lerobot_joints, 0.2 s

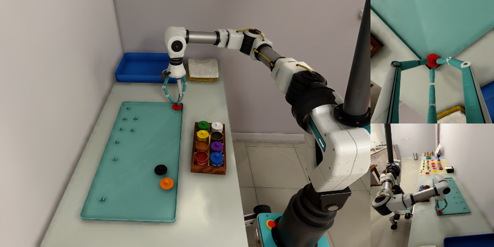R joints 106 77 -84 91 -90 97 -96, 550 -457 50, 0 0 -100, 33 -94 0, 27, tips 0 -20 199, 18 10 199, -17 9 200. Torso joints 169. Base. Camera 482 488 753, 2 -74 -67, -100 -3 0
{"j1.pos": 105.9, "j2.pos": 76.9, "j3.pos": -84.1, "j4.pos": 90.7, "j5.pos": -89.8, "j6.pos": 97.4, "j7.pos": -95.7, "grip.pos": 15, "thumb_x.pos": 0.0, "thumb_y.pos": -19.8, "thumb_z.pos": 199.4, "index_x.pos": 17.6, "index_y.pos": 10.1, "index_z.pos": 199.3, "middle_x.pos": -17.0, "middle_y.pos": 9.4, "middle_z.pos": 199.7, "t1.pos": 169.0, "forward.pos": 0.0, "left.pos": 0.0, "turn_left.pos": 0.0}

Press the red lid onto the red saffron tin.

{"j1.pos": 105.9, "j2.pos": 76.9, "j3.pos": -84.1, "j4.pos": 90.7, "j5.pos": -89.8, "j6.pos": 97.2, "j7.pos": -95.6, "grip.pos": 15, "thumb_x.pos": 0.0, "thumb_y.pos": -19.2, "thumb_z.pos": 200.1, "index_x.pos": 17.6, "index_y.pos": 10.1, "index_z.pos": 199.2, "middle_x.pos": -17.2, "middle_y.pos": 9.6, "middle_z.pos": 199.8, "t1.pos": 169.0, "forward.pos": 0.0, "left.pos": -0.1, "turn_left.pos": 0.0}
